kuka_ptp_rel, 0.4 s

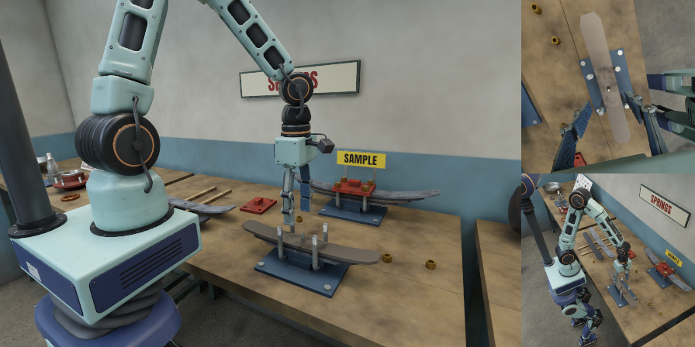R joints 2 18 -37 130 18 37 -142, 316 -209 149, 0 0 -100, -100 1 0, 75. Torso joints 380. Base. Camera -233 -484 431, 79 54 -29, 55 -83 -6

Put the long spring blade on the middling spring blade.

PTP_REL {A1 -13.37, A2 -4.62, A3 1.91, A4 2.45, A5 -5.21, A6 0.44, A7 18.97}
